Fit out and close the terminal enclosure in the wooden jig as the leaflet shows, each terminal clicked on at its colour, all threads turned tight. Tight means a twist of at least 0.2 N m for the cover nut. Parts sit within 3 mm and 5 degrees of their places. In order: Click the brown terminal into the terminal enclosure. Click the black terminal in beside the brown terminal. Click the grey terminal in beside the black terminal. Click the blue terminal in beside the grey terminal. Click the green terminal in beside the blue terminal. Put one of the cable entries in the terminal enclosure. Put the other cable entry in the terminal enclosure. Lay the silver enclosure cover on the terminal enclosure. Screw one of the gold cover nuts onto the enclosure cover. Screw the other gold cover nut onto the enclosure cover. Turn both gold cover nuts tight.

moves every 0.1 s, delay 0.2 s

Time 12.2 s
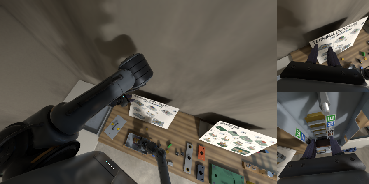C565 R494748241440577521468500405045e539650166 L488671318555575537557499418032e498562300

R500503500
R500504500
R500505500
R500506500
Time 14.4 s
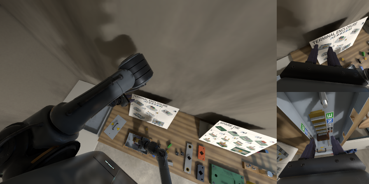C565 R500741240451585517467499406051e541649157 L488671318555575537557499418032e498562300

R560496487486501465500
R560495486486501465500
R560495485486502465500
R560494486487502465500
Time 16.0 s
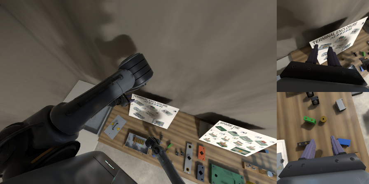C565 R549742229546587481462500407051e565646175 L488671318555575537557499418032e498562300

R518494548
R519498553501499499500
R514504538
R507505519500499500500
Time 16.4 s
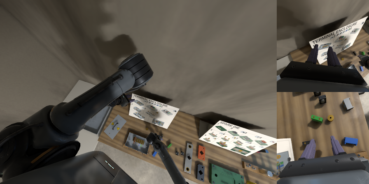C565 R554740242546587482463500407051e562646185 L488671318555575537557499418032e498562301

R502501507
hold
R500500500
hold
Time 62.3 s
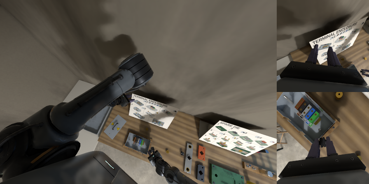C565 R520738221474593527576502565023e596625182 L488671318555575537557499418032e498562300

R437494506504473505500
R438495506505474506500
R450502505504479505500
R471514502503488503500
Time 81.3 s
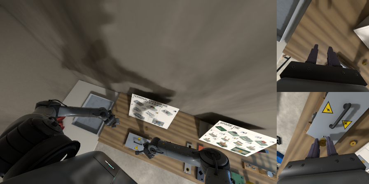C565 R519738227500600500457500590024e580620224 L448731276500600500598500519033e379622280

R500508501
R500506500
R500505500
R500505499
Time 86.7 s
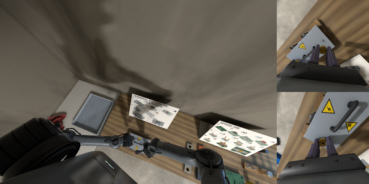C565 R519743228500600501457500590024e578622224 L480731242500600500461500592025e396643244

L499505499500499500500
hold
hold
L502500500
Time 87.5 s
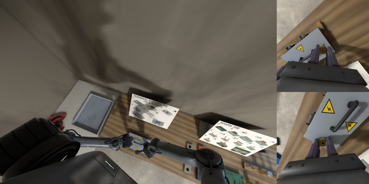C565 R519743228500600501457500590024e577622224 L480736241500600500458500591025e397644243

L500511499
L499508500
L500506500
L500505500
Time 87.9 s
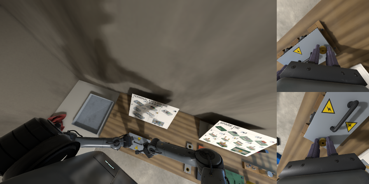C565 R519743228500600501457500590024e577622224 L480740241500600500458500591025e399644242

L500504500
L500502500
hold
hold
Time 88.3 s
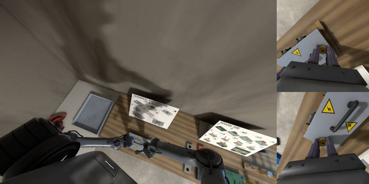C565 R519743228500600501457500590024e577622224 L480742241500600500458500591025e400645242

R500501500500525500500 L500501500500525499500
R499501500500550500500 L500501500500549499500
R499501500500558501500 L500501500500557500500
R500501501500559501500 L500501500500559500500
R500501501500559500500e502518460 L500501501500559500500
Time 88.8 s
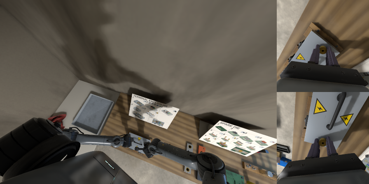C565 R519743228501600500503500600024e580627214 L480742241500600500503500600024e400645252

R500501501500559500500 L500501501500559500500
R500501501500559500500 L500501501500559500500
R500501501500559500500 L500501501500559500500
R500501501500559500500 L500501501501559500500
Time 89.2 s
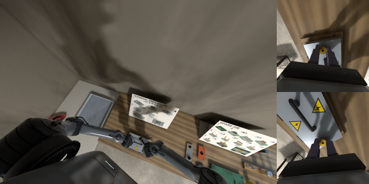C565 R519743228500600500579500561024e580635197 L480743241500600499579500561024e406644268

R500501501500560500500 L501501501501559500500
R500501501501559500500 L501501501500559500500
R500501500501559500500e483512463 L501501501500559500500
R500501500500559500500 L501501501500559500500
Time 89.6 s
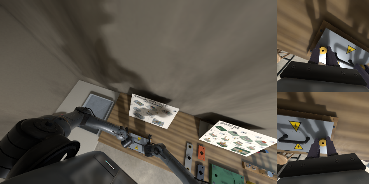C565 R519743228500600500597500476024e576640182 L479743241500600500597500477024e417641282

R500501500500559500500 L501501500499559500500e530490523
R500501500500559500500 L501501500499559500500
R500501500500559500500 L501501501500559500500
R500501500500559500500 L501500501500559500500
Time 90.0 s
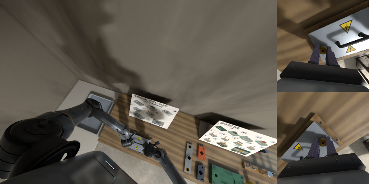C565 R520743228500600500544500410024e567644167 L479743241500600500543500410024e430637292

R500501500500559501500 L501500501500559500500
R500501500500559501500 L501500501500559500500
R500501500500559500500 L501501501500558500500e526490506
R499501500500559500500 L501501501500558500500e516494502
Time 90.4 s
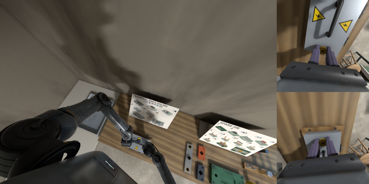C565 R520743228500600500458500409024e555646156 L479743241500600500457500410024e447631299

R499501500500559500500 L501500501500559500500
R499501500500559500500 L501500501500559500500e538485501
R499501500500555501500 L501500501500555500500
R499501500500535501500 L501500501500534500500
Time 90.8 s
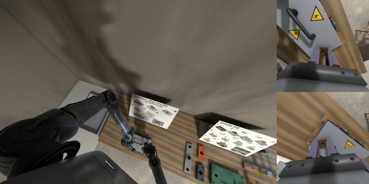C565 R520743227500600500403500475024e541647150 L479743241500600500403500476024e459626300

R499501500500513500500 L501500501500512500500
hold
hold
R500500500
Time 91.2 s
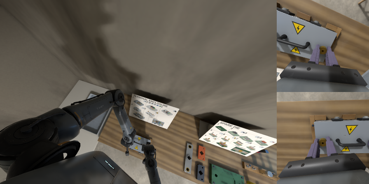C565 R520743227500600500401500517024e535647149 L479743241500600500402500517024e465623300

hold
hold
hold
R500500500500500500510 L501500501500500500510
R500500500500500500507 L501500501500500500509
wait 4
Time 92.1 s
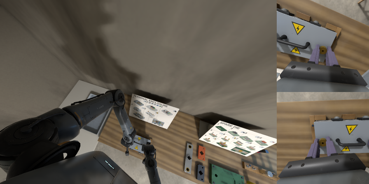C565 R520743227500600500402500517026e535647148 L479743241500600500402500518032e466623300

R500500501500498500500 L500501500500498500500
R500500500500480500500 L500501499500480500500
R500501500500457500500 L500500499500457500500
R501501500500445500500 L499500500500446500500
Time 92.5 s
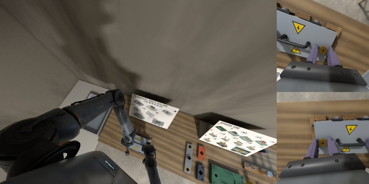C565 R519743228500600500401500512031e537647149 L480743241500600500401500513033e463624300

R500501500500442500500 L499500501500444500500
R500500500500441500500 L500500500500443500500
R501500500499442501500 L500500500500443500500
R501500500499442501500 L500500500501443500500e459516486
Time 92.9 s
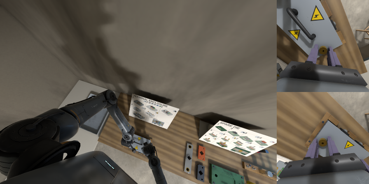C565 R519743227501600500424501435031e552646154 L480743241500600499422499437033e446631299

R500500501500442500500 L500500500501443500500
R500500500500443500500 L500501499500444500500
R500500501500442501500 L500500500500443499500
R500500501499442500500 L499500501501443499500
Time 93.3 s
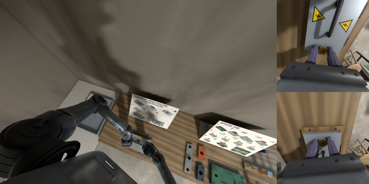C565 R520743227500600500492500400031e562645162 L480743241499600500487500401033e433636294

R500500500499442500500 L500500500501443500500
R499500500500442501500 L501500499500444500500
R500500500500442501500 L500500499500444499500
R499500501500442500500 L500500500500443499500
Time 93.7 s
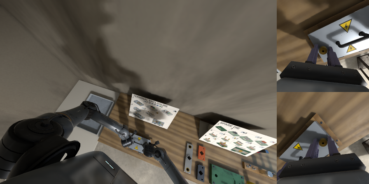C565 R520743228500600500572500431031e573642176 L480743241500600500568500426033e419641284

R499500501500442500500 L500500500500443500500
R500500500499442500500e508488533 L500500500501444500500e479504465
R500500500499443500500 L501500500501444500500
R498500499500443500500 L500500499500444500500
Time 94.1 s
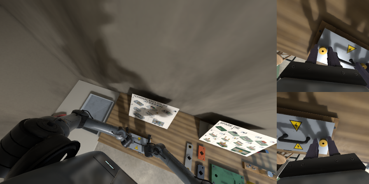C565 R520743228500600500597500524031e580636195 L480743241500600499599500515033e405644267

R499500500500442500500 L501500500500443499500
R500500500500442500500 L500500500501444500500
R500500500500442500500 L500500500501444500500
R500500499499442500500 L501500499501444500500
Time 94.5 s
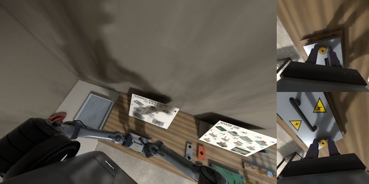C565 R519743228501600501543499590031e581629211 L480743241500600499552500585033e400645251

R500500499499443500500 L500500499500445500500
R500500500499462500500e493489521 L500500500500463500500
R500499500499485500500 L500500500501486500500
hold
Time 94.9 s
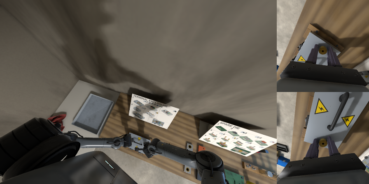C565 R519743228500600501461500592031e577622225 L479743241500600499473501596033e400644237

hold
R500501500500501500468 L500500500500501500468
hold
R500500500
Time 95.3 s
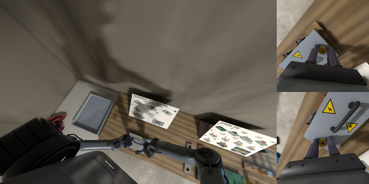C565 R519743228500600500456500590031e577622225 L480743241500600500468500595033e400644237

hold
hold
hold
R500499500500501500500 L500500500500501500500
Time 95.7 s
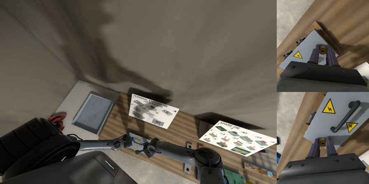C565 R519743228500600500456500590023e577622225 L479743241500600500468500595025e400644237

R499500500500520500500 L501500500500519500500
R499500500500544500500 L501500500500543500500
R499500501501556500500 L501500500500555500500
R500499501501559500500 L501500500500557500500
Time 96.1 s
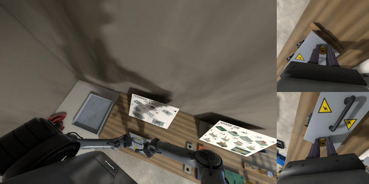C565 R519743228500600500487500599023e579625219 L479743241500600500499500600025e400645243

R500499501500559500500 L501500500500557500500
R500500501500559500500 L501500501500558500500
R500499501501559500500 L501500501499558500500
R500499501501558500500e496516461 L501500500500557500500
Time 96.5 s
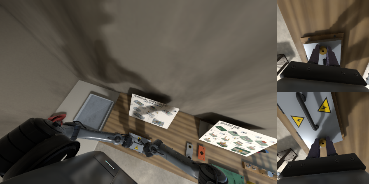C565 R519743228500600499569500573023e581632204 L480743241500600500576500566025e402644260

R500500501501558500500 L501500500500557500500
R500500501501558500500 L501500500500557500500
R500499500500558500500 L501500500500557500500
R500499500500558500500 L501500500500557500500
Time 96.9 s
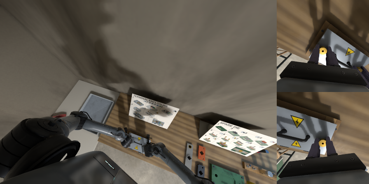C565 R520743228500600500600500492023e578639187 L480743241500600500599500485025e410643274

R500499500500558500500 L501500500500558500500
R500499500500558500500 L500500500500558500500
R500499500500558500500 L500500501500557500500
R500499500500558500500e473507467 L500500501500557500500e531490520
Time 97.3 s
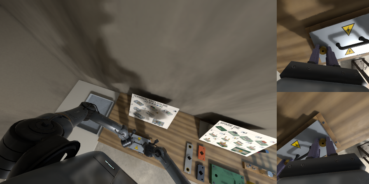C565 R520743228500600500557500418023e571643173 L480743241500600500552500414025e422640287

R500499500500559500500 L501500501500557500500
R500499500500558500500 L501500500500557500500
R500499500500557500500 L501500500500557500500
R500499500500558500500 L501500500500557500500
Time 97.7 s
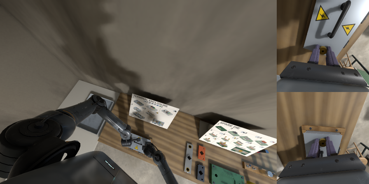C565 R520743228500600500471500404023e559646159 L480743241500600499468500405025e437635296

R499499500500558500500 L501500501500556500500
R499499500500558500500 L501500501501557500500
R499499500500558500500 L501500501501557500500e540484501
R499499500500557500500 L501500501500555500500
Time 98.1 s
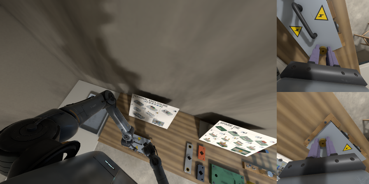C565 R520743227500600500412500452023e549647153 L479743241500600500412500453025e450630300

R499499500500538500500 L501500501500537500500
R499499500500514500500 L501500501501515500500
hold
hold
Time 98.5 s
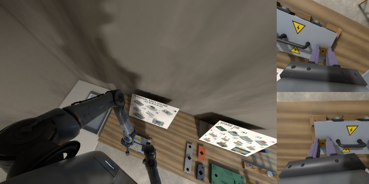C565 R519744227500600500402500518023e536647149 L479743241500600500402500518025e466623299

R499499501500499500510 L501500501500499500510
R499499501500499500509 L501500501500499500507
hold
hold
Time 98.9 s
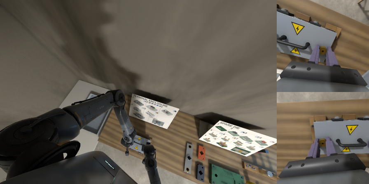C565 R519744227500600500402500518023e536647149 L479743241500600500402500519025e466623299

hold
L500500498500499500500
R501500500500491500500 L500499499500490500500
R501500500500468500500 L500499499500469500500
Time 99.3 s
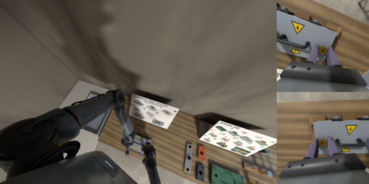C565 R519743227500600500402500517032e536647149 L479743241500600500402500518032e466623299

R501500500500449500500 L500500500500451500500
R501500500500443500500 L500501500500444500500
R500500500500441500500 L500500500500443500500
R500500500499441501500 L500500500501443499500e456517493
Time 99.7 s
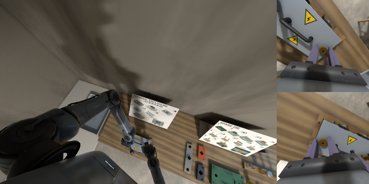C565 R520743227500600500411501454032e547647152 L480743241499600500410499456032e453629300

R501500501499442501500 L500500500501443499500
R500500501500442500500 L499500500500443500500
R501500500500442500500 L501500500500444500500
R500500500499442500500 L501500500500444500500
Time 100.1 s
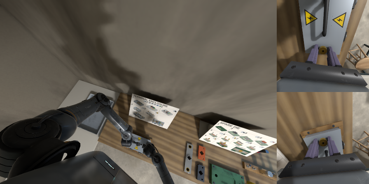C565 R520743228500600500470500405032e557646158 L479743241500600500466500406032e439634297

R499500500499442500500 L500500500500444499500
R499500501500442501500 L499500500501444499500
R500500501500443501500 L500500500501444500500
R501500500500443500500 L501500499500444500500
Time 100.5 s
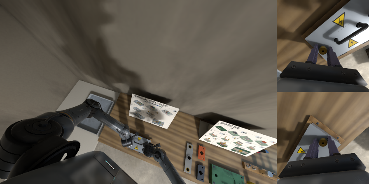C565 R519743228501600500555500417032e569644171 L479743241500600499549500413032e424639289

R499500501500442500500 L500500500500444500500
R499500500499442500500e511489533 L500500500500443500500
R500500500499442500500 L500500500501444499500e477504467
R499500500500442500500 L500500499501444499500
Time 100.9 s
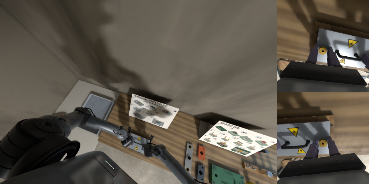C565 R519743228500600500600500501032e579638189 L480743241500600499600500492032e410643273

R499500501500442500500 L500500499500444500500
R499500500499442500500 L501500500500444500500
R500500500499442500500 L501500500501444500500
R500500499500442501500 L500500500501444500500
